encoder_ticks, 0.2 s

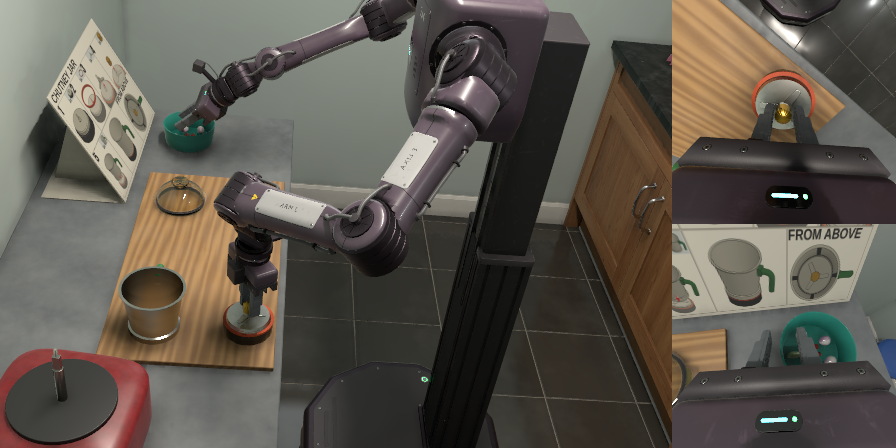R joints 17 50 -40 75 -8 -29 -120, 614 -420 103, 71 -17 -69, -10 -98 14, 34. L joints 40 45 -69 93 -72 -34 158, 403 203 75, 1 0 -100, -53 85 0, 27. Torso joints 884. Base. Camera 364 1357 1148, -7 -80 -60, -99 1 10
2246,2613,1597,2903,1958,1718,682,34,2508,2561,1258,3111,1226,1662,3849,27,884,0,0,2048

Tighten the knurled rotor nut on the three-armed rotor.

2246,2612,1597,2902,1957,1718,682,34,2509,2557,1260,3106,1222,1663,3861,0,884,0,0,2048
